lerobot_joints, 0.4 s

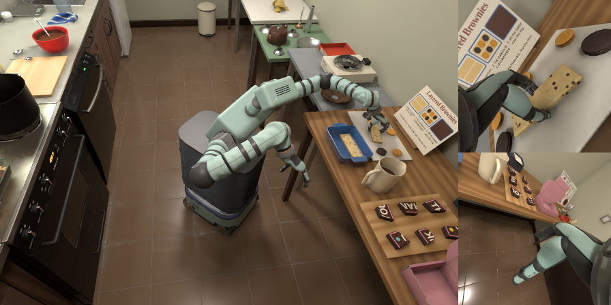R joints 157 96 -86 117 -116 112 -163, 499 -255 1041, 0 0 -100, 100 0 0, 81, tips 13 -10 103, 18 89 104, 3 90 105. L joints 101 86 -57 90 99 -99 86, 675 399 888, 0 0 -100, -89 -45 0, 46, tips 13 -9 105, 18 -67 106, 4 -68 106. Torso joints 52. Base. Camera 636 -908 1858, -36 55 -75, 81 59 4
{"right_j1.pos": 157.4, "right_j2.pos": 95.9, "right_j3.pos": -86.3, "right_j4.pos": 116.7, "right_j5.pos": -115.9, "right_j6.pos": 112.0, "right_j7.pos": -162.6, "right_grip.pos": 100, "right_thumb_x.pos": 12.6, "right_thumb_y.pos": -10.3, "right_thumb_z.pos": 103.3, "right_index_x.pos": 17.8, "right_index_y.pos": 89.0, "right_index_z.pos": 104.3, "right_middle_x.pos": 3.4, "right_middle_y.pos": 89.6, "right_middle_z.pos": 105.3, "left_j1.pos": 101.2, "left_j2.pos": 86.3, "left_j3.pos": -57.3, "left_j4.pos": 90.2, "left_j5.pos": 98.9, "left_j6.pos": -98.6, "left_j7.pos": 85.9, "left_grip.pos": 57, "left_thumb_x.pos": 12.8, "left_thumb_y.pos": -8.9, "left_thumb_z.pos": 104.8, "left_index_x.pos": 17.9, "left_index_y.pos": -67.3, "left_index_z.pos": 105.6, "left_middle_x.pos": 3.7, "left_middle_y.pos": -67.7, "left_middle_z.pos": 105.6, "t1.pos": 52.2, "forward.pos": 0.0, "left.pos": 0.0, "turn_left.pos": 0.0}

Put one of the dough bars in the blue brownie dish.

{"right_j1.pos": 157.4, "right_j2.pos": 96.0, "right_j3.pos": -86.3, "right_j4.pos": 116.7, "right_j5.pos": -115.9, "right_j6.pos": 112.0, "right_j7.pos": -162.6, "right_grip.pos": 100, "right_thumb_x.pos": 12.6, "right_thumb_y.pos": -10.3, "right_thumb_z.pos": 103.3, "right_index_x.pos": 17.8, "right_index_y.pos": 89.0, "right_index_z.pos": 104.3, "right_middle_x.pos": 3.4, "right_middle_y.pos": 89.6, "right_middle_z.pos": 105.3, "left_j1.pos": 108.0, "left_j2.pos": 84.8, "left_j3.pos": -57.7, "left_j4.pos": 90.9, "left_j5.pos": 104.6, "left_j6.pos": -109.2, "left_j7.pos": 93.5, "left_grip.pos": 38, "left_thumb_x.pos": 12.8, "left_thumb_y.pos": -12.0, "left_thumb_z.pos": 104.7, "left_index_x.pos": 17.9, "left_index_y.pos": -65.4, "left_index_z.pos": 105.5, "left_middle_x.pos": 3.6, "left_middle_y.pos": -67.2, "left_middle_z.pos": 105.3, "t1.pos": 52.3, "forward.pos": 0.0, "left.pos": 0.0, "turn_left.pos": 0.0}
